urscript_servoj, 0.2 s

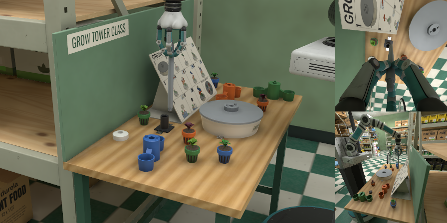R joints -34 34 86 0 59 -116, 561 337 303, 0 0 -100, -87 50 0, 14, tips 0 -14 146, 12 -4 146, 8 11 145, -8 14 147, -14 -7 147. Torso joints 713. Base. Camera -341 1500 655, 58 -73 -37, -78 -62 2
servoj([-0.5908, 0.5988, 1.5072, -0.0002, 1.0275, -2.0311])
rq_move(233)
set_thumb([0.000, -0.014, 0.146])
set_index([0.012, -0.004, 0.146])
set_middle([0.008, 0.011, 0.145])
set_ring([-0.008, 0.014, 0.147])
set_little([-0.014, -0.007, 0.147])
set_torso([0.713])
set_base([0.000, 0.000, 0.0000])

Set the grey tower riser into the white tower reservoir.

servoj([-0.5694, 0.4406, 1.7005, 0.0004, 0.9945, -2.2371])
rq_move(255)
set_thumb([0.000, 0.000, 0.138])
set_index([-0.008, 0.002, 0.133])
set_middle([-0.003, -0.003, 0.134])
set_ring([0.004, -0.007, 0.132])
set_little([0.005, 0.005, 0.133])
